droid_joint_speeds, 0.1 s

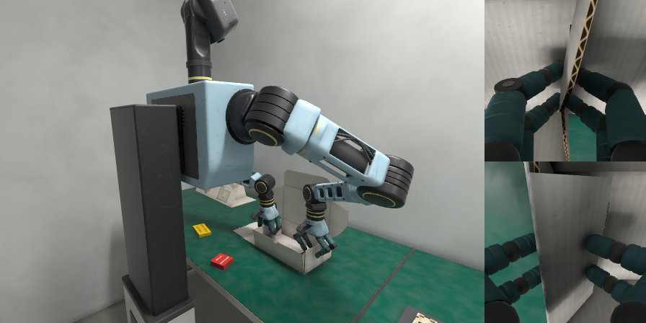R joints 54 38 -92 98 57 -71 -23, 390 -134 859, -1 -1 -100, 2 100 -1, 34, tips 19 -27 111, 19 24 108, -19 28 112, -19 -26 111. L joints 43 29 -83 96 40 -76 -19, 399 81 851, 14 0 -99, -1 100 -1, 0, tips 18 6 129, 19 -7 131, -19 -7 131, -19 6 129. Torso joints 843. Base. Camera -298 -567 1337, 64 75 -19, 76 -65 -2

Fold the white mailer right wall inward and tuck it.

[0.00, -0.01, -0.01, 0.03, -0.03, -0.02, 0.04, 0.62, 0.000, 0.000, 0.000, 0.000, 0.000, 0.000, 0.000, 0.000, 0.000, 0.000, 0.000, 0.000, -0.01, 0.04, 0.00, 0.04, -0.01, 0.01, 0.01, 1.00, 0.000, 0.000, 0.000, 0.000, 0.000, 0.000, 0.000, -0.014, 0.015, 0.000, 0.000, 0.000, 0.002, 0.000, 0.000, 0.00]
